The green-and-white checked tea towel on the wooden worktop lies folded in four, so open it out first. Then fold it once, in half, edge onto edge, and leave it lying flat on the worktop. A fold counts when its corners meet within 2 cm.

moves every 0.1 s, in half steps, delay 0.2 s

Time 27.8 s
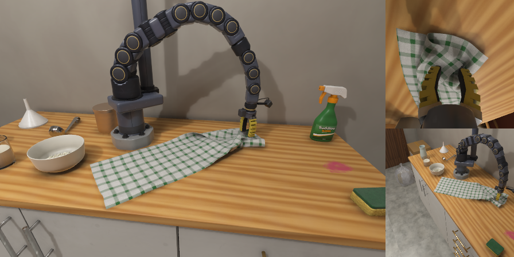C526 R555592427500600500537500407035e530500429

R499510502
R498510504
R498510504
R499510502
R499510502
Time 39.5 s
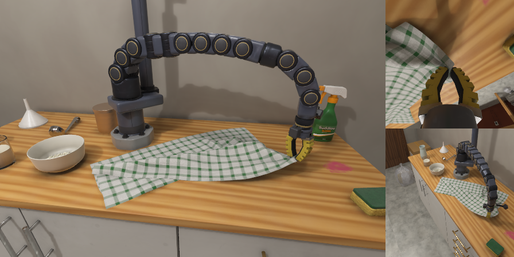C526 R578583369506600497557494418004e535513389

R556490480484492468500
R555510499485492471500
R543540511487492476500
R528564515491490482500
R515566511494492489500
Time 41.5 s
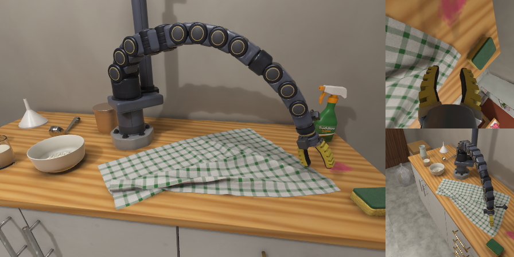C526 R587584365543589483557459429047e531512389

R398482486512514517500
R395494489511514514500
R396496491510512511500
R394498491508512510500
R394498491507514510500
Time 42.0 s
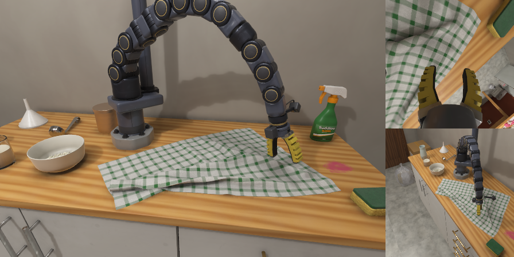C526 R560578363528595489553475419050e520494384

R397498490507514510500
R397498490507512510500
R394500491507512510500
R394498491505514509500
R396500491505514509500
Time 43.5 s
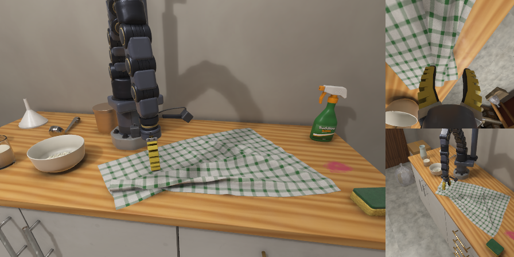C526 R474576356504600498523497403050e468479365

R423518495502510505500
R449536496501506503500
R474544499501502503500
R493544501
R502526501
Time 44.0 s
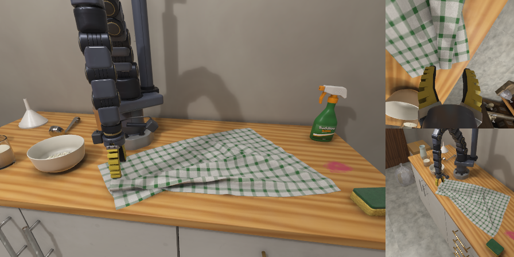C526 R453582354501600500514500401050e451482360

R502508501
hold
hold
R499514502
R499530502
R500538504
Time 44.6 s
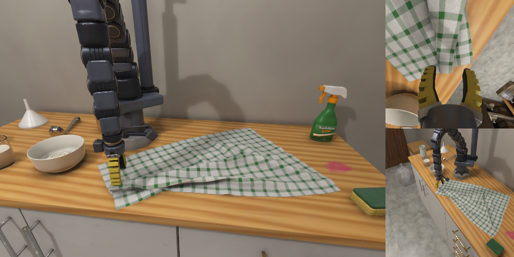C526 R453586354500600500514500401050e452488356

R501536503
R501532503
R498528504500500500460
R498516504500500500460
R500504504498500499460
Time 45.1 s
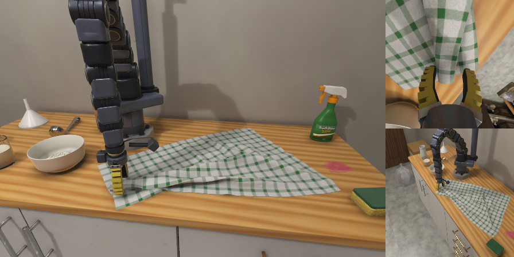C526 R453595355500600500514500401050e454497353

R501500503498500499463
hold
hold
R499504502502500501500
hold
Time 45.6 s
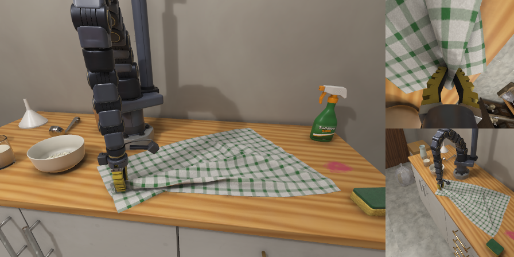C526 R453597356500600499514499401003e455498352

hold
hold
hold
hold
R502488490
R506468478502498501500
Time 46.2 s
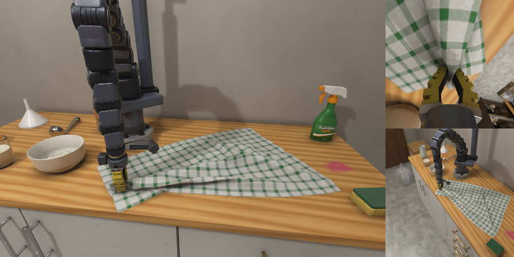C526 R453597356500600499514499401002e455498352

R509456467
R507452466502496501500
R505458469
R506466478501498498500
R503482488
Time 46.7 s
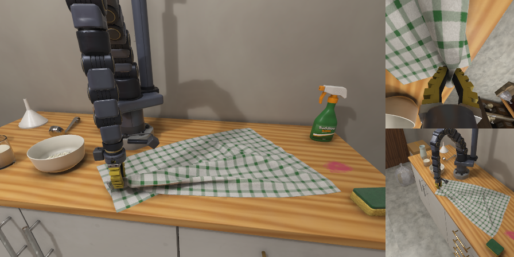C526 R454588349499600500516500401001e453490354

hold
hold
R500500500
hold
hold
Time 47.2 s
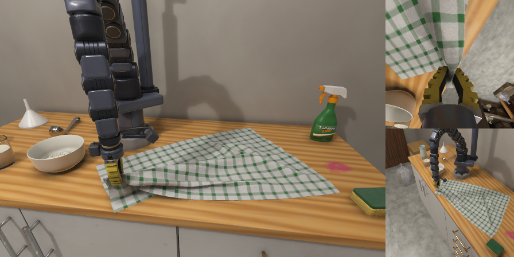C526 R455584346500600501517501401001e451486354

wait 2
R503490475500498500500
R507480451499494502500
R510484436499494502500
R511492428498494499500
R513506429498492499500
R514520432500492500500
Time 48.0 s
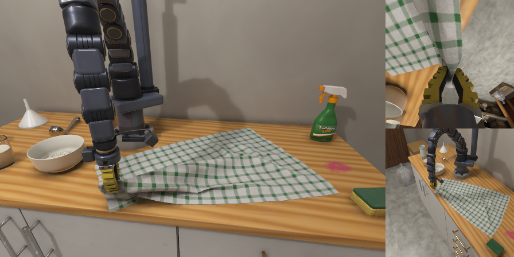C526 R456581335499600500521500402001e451485352

R513538438500492500500
R510550450500492500500
R511562463500492500500
R508566473498494499500
R504560486498496499500
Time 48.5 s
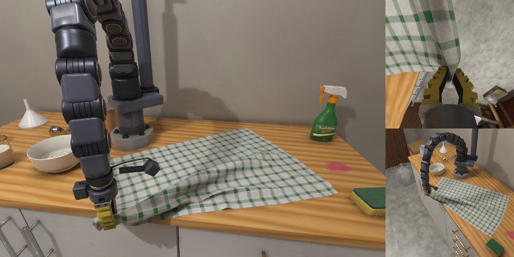C526 R460590319500600500528500404001e452496342

R502546492498496499500
R503526499
hold
hold
hold
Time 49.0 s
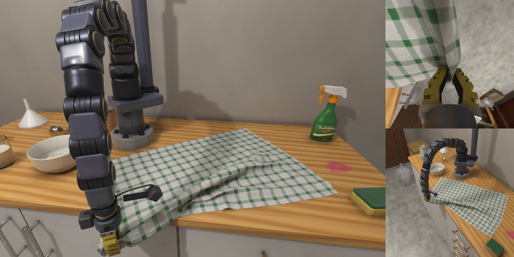C526 R461602316500600500531500405001e455509337

hold
R500498500502500501540
R500494500
R500492500
R498488499
R500468500
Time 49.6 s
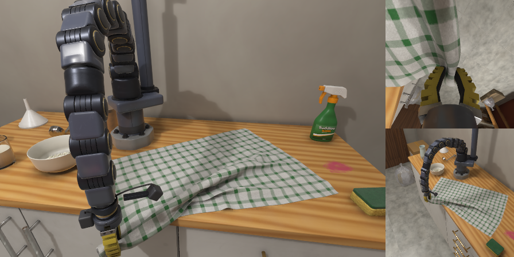C526 R461601316500600500531500405029e455508337

R502444501498500499496
R508424502
R518418504500500500491
R545426512502502501500
R575446524
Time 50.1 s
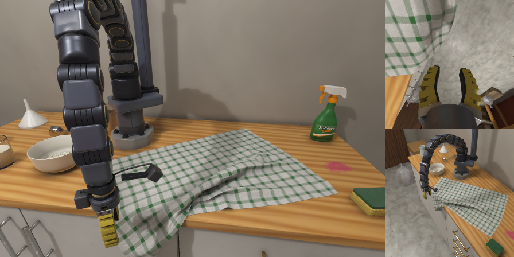C526 R462588316500600499531499405036e454498340

R592470529500504500500
R597490534
R598498536500502500500
R599498535500502500500
R599498535501504498500
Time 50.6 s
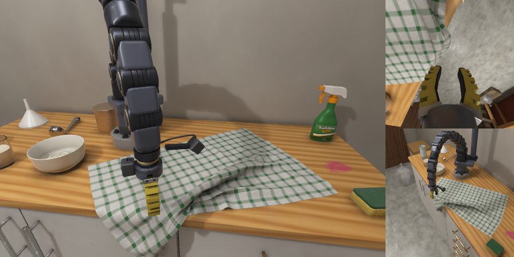C526 R484577324500600500529500404034e469488348

R599500535
R599498533500502500500
R599498533500504500500
R597498534
R597500534500502500500
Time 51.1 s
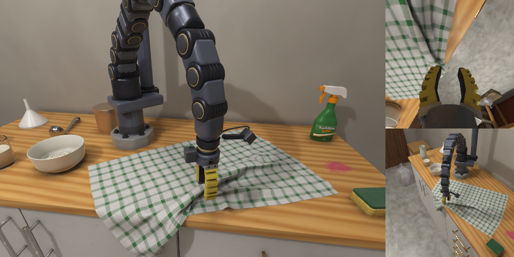C526 R511577333499600500526500403034e490489356

R599500535500502500500
R595502533501502498500
R570520526501502498500
R545538517
R521544507
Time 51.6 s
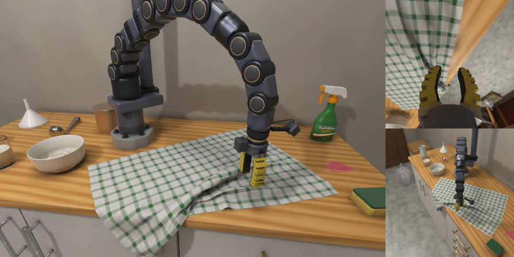C526 R537577342500600500524500403034e509494365

R506542501
R500526500
hold
hold
hold
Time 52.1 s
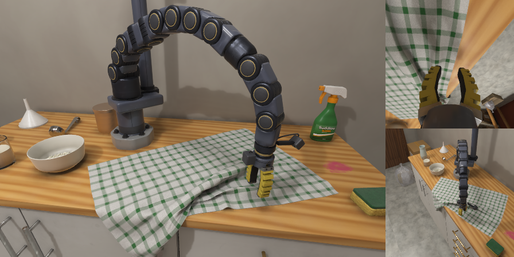C526 R541587344500600500523500403034e514503366

hold
R499500497
hold
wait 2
R480498500500504500500
R456500500500508500500
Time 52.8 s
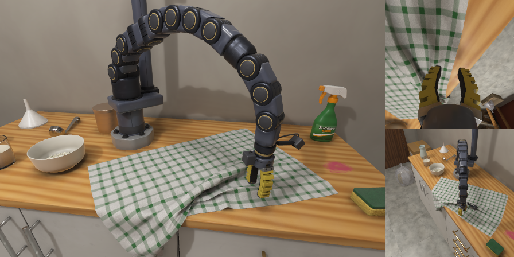C526 R540587343500600500523500403034e514503366

R438502500499512502500
R431506501499512502500
R440514501500510500500
R460526501500508500500
R478536501
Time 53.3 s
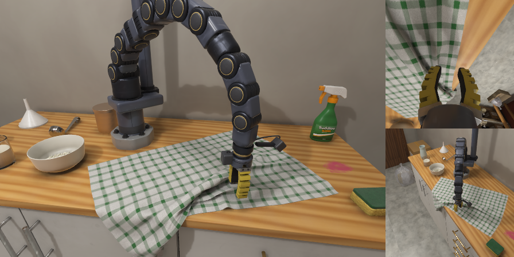C526 R527587343500600500515500401034e507499364

R494532499
R500518500
hold
R501500498
hold
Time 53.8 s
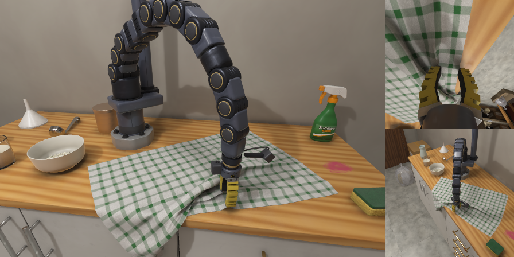C526 R523594344499600500512500401034e505503362

R500500500
R501504503
R501506503
R499508502
R499508502
R499508502
R501510503501500498497
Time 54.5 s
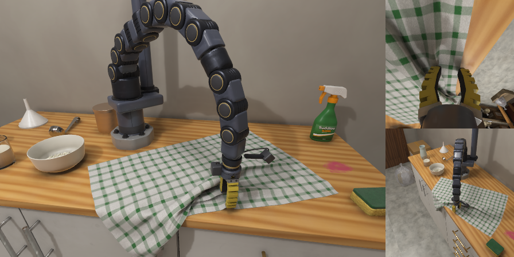C526 R523596344500600500512500401034e506504362

R501512503
R499512502
R500512500
R500512500
R500500500
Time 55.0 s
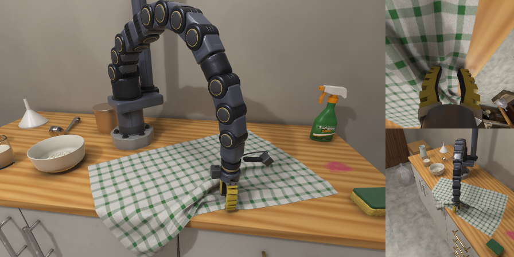C526 R523598344500600500512500401033e506506362

hold
hold
hold
hold
hold
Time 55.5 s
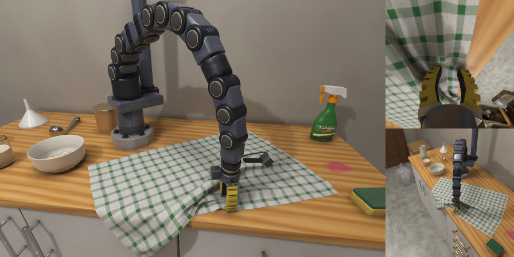C526 R523599344500600500512500401033e506507361

R498502499
hold
R499502502500500500497
R500502504499500502490
R499502506
R497502505500500500490
R498502508500500500490
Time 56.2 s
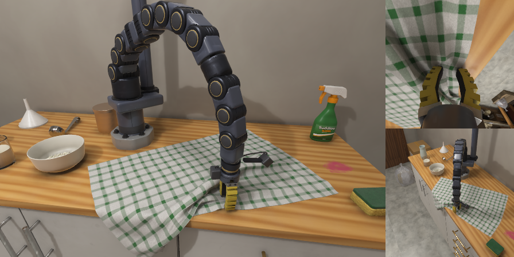C526 R523599345500600500512500401026e506506362

R499502506500500500491
R500502504500500500491
R500502500500500500494
R500502500500500500495
hold
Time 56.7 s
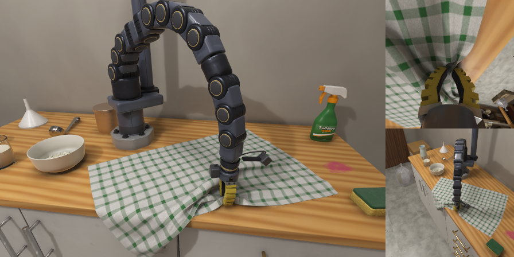C526 R523599346500600500512500401009e506506363

hold
hold
R507484485500490500500
R516470470500482500500
R525474456500476500500
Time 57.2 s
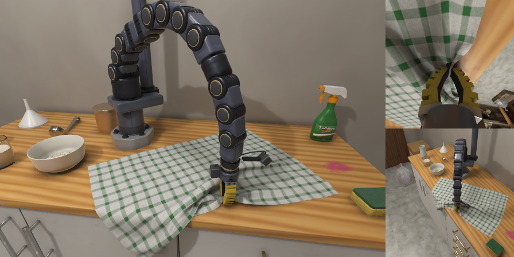C526 R523598346500600500513500401002e506506363

R530488450500474500500
R531498448500474500500
R530502450499474497500
R525510456501478498500
R520514467500482500500
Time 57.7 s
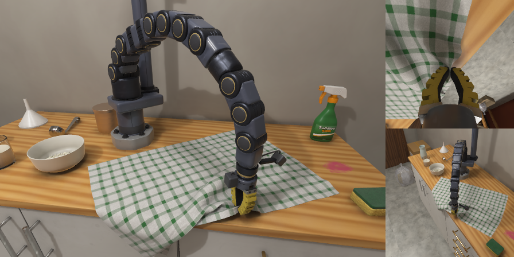C526 R530594333500600500535500407002e507508358

R513510482
R503504495500496500500
hold
hold
hold
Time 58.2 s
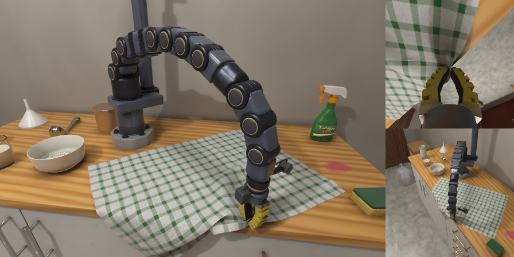C526 R533596327500600500546500411002e509515354

hold
hold
hold
hold
hold
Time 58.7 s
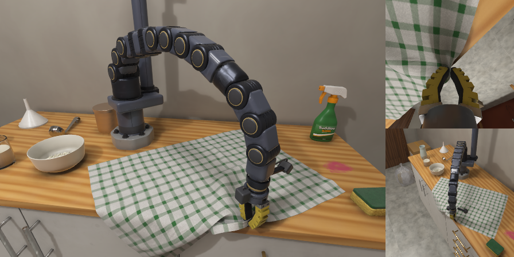C526 R533596327500600500546500411002e509515354

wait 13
R497474507
R492446516
R486426526
R481416537
R477412545
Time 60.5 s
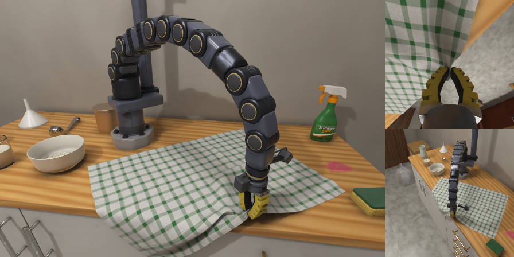C526 R532589329500600500546500411002e508509356

R474414552
R470418559499500502500
R467424566
R463438575
R458450582
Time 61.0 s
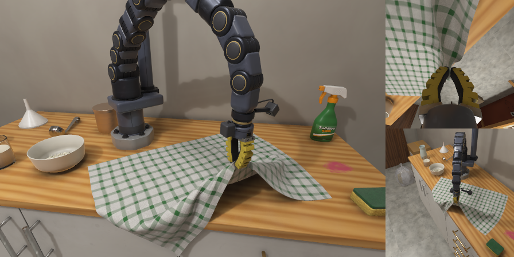C526 R525565343500600499546499411002e501484367

R456460585
R456470590
R454486594502502501500
R455500592
R453518591
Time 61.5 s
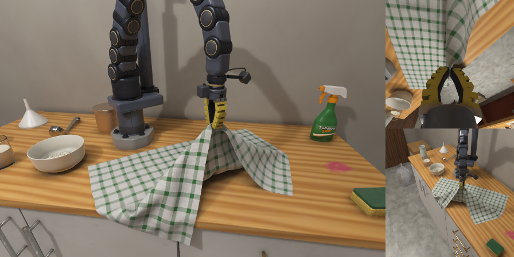C526 R513554367500600500546500411002e492466385

R454532589
R458540586501500503500
R461550583503500508500
R466564574509500518500
R469574567512500526500
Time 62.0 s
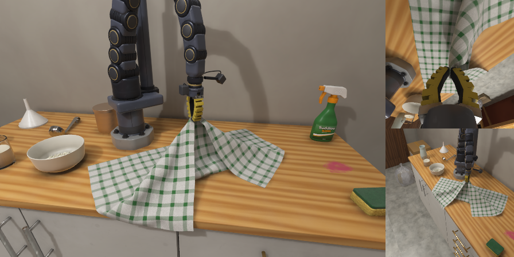C526 R501561392499600500545501411002e488465400

R474582561509500524500
R476588553504500520500
R482586540501500512500
R486580531
R490564522497500501500
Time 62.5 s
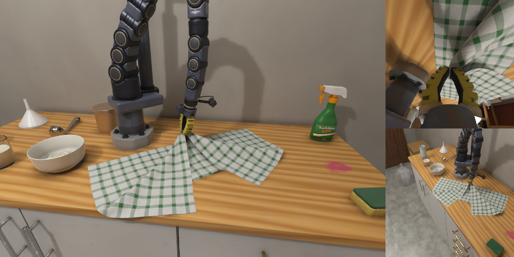C526 R493583409479598507544516411002e504483406

R493548515
R497526507
hold
hold
hold
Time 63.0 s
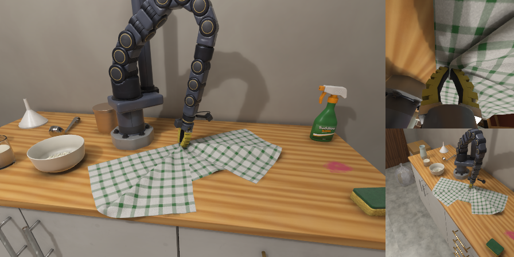C526 R491597413478597506543515411002e512500408

R501500498
hold
R503502499
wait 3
R500500500500500500529
hold
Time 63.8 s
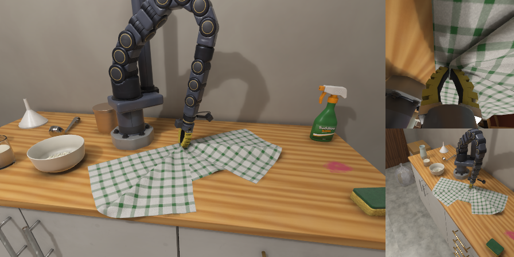C526 R491597413478597506543515411002e512500408

hold
hold
R500498500500500500521
hold
R500500500
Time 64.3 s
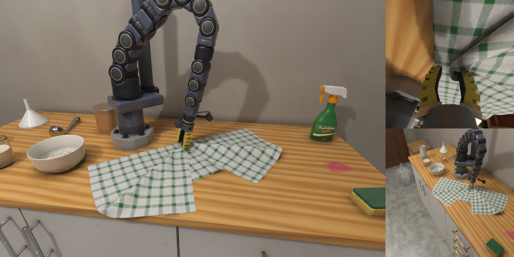C526 R491597413478597506543515411032e512500408

hold
hold
hold
R497500507501500503483
R490502522500500504500
R487498529498500508460
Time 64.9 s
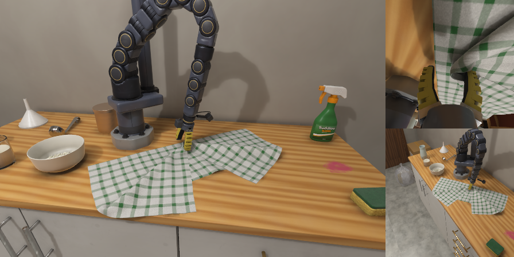C526 R491597413478597506543515411055e512500408

R486488531498498510472
R500468515499500506500
R518440489499504497510
R538438465498508486518
R551462451497512474500
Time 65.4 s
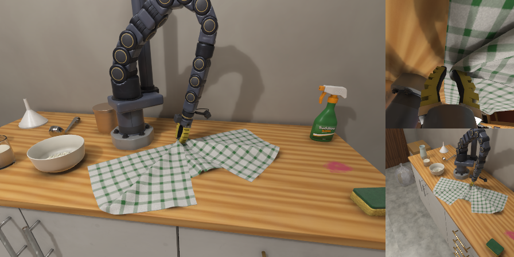C526 R489593419472596505543517411014e513498416

R559484444493512468500
R562494443491512467500
R567500441493512477500
R576500436496512489500
R583500430499512497500
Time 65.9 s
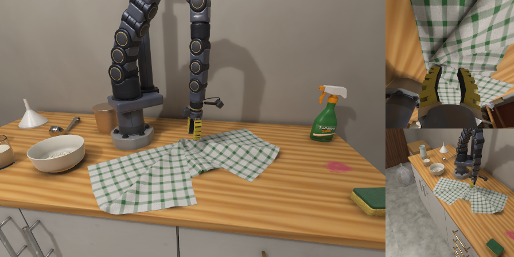C526 R503584406496600502536503407034e505485406

R586500429500514500500
R583502430500514500500
R583500430499514497500
R583500430501514498500
R584500429500512500500
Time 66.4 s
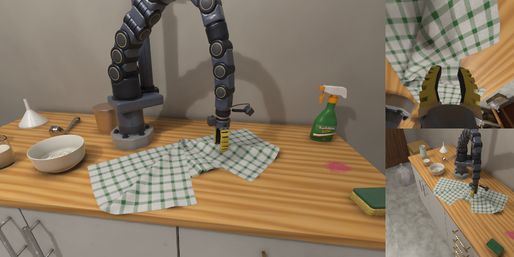C526 R525584387500600501524501403034e513488396

R572512439500510500500
R556526455500508500500
R532540473500506500500
R514546489
R503536497
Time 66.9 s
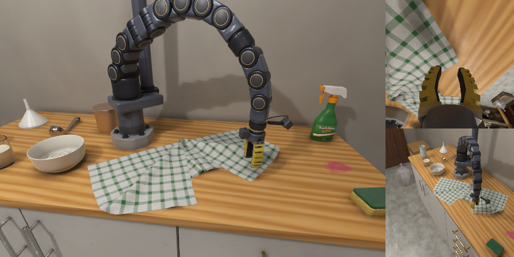C526 R546587370499600501513501401034e521498385

R500518500
hold
hold
hold
hold
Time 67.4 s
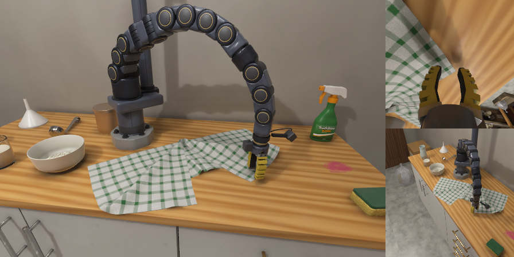C526 R547594368500600500512500401034e522505382

hold
R499500502
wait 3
R488508508500508500500
R477516516500516500500
R483512512
R494504504500504500500
hold
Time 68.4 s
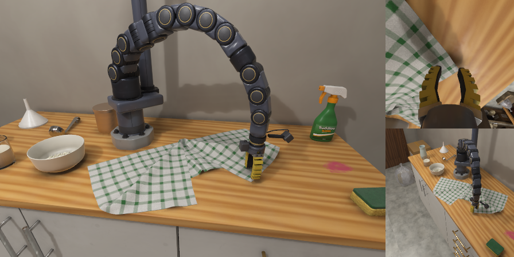C526 R545596370500600500506500400034e522505384

hold
R500502500
R500504500498498499500
R500508500
R500510500
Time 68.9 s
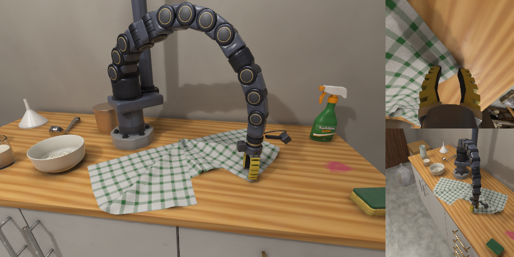C526 R544597371500600500505500400034e522505384

R500512500
R500512500
R499512502
R500500500
hold
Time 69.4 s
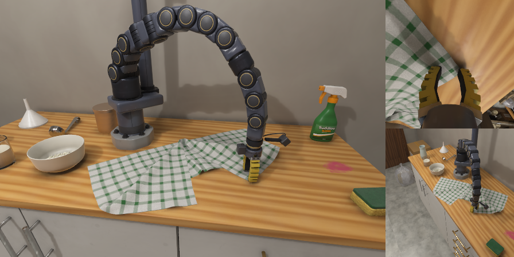C526 R544599370501600499505499400034e522507384

hold
hold
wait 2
R497502501
R497502501499500502496
R498502504
